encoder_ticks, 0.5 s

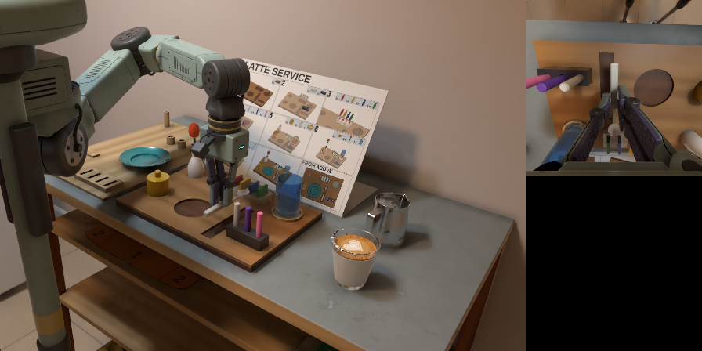R joints -26 105 73 134 68 92 69, 460 -224 75, 1 1 -100, -2 100 1, 11. Torso joints 577. Base. Camera -220 -787 546, 74 51 -43, 59 -81 6
1746,3245,2879,3571,2818,3092,2834,11,577,0,0,2048

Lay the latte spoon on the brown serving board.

1785,3224,2910,3583,2853,3076,2803,8,576,0,0,2048
